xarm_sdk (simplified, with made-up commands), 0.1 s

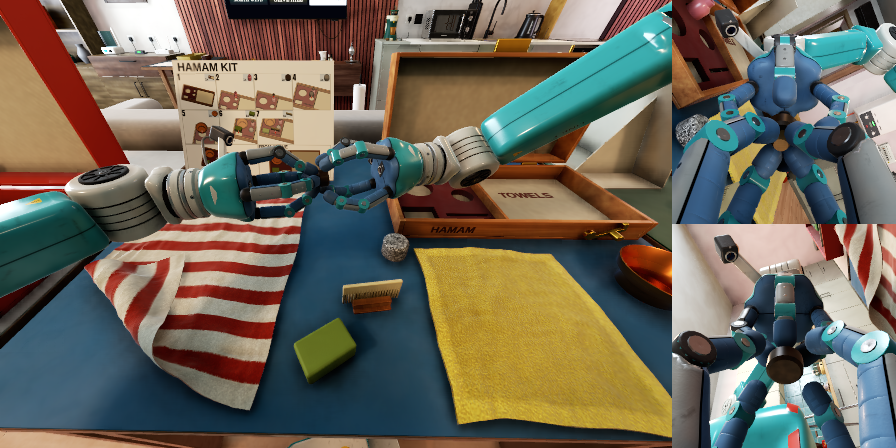R 417 -73 171, -1 100 0, -89 -1 -46, 38, tips 0 -25 123, 27 0 123, 0 27 123, -26 0 123. L 417 -49 171, 0 -100 -1, 31 0 95, 8, tips 0 10 123, 13 0 123, 0 -11 123, -9 0 122. Base. Head -14 42. Camera 158 -20 325, 72 -18 -67, -24 -97 0
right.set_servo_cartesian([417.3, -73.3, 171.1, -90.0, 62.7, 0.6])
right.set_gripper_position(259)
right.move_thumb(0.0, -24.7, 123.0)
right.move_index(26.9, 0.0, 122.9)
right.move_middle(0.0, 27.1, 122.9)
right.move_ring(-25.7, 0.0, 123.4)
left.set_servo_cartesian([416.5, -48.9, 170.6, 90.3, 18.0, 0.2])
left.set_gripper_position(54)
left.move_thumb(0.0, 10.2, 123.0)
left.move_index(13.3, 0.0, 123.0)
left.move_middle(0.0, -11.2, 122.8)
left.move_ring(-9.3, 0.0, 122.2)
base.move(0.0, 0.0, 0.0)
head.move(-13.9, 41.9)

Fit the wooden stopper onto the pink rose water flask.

right.set_servo_cartesian([416.8, -70.6, 170.5, -90.1, 62.7, 0.5])
right.set_gripper_position(204)
right.move_thumb(0.0, -19.7, 123.0)
right.move_index(22.9, 0.0, 122.9)
right.move_middle(0.0, 23.1, 122.9)
right.move_ring(-19.7, 0.0, 123.4)
left.set_servo_cartesian([416.3, -49.2, 170.7, 90.3, 18.0, 0.2])
left.set_gripper_position(0)
left.move_thumb(0.0, 6.8, 122.0)
left.move_index(7.8, 0.0, 121.1)
left.move_middle(0.0, -6.3, 120.5)
left.move_ring(-7.0, 0.0, 121.0)
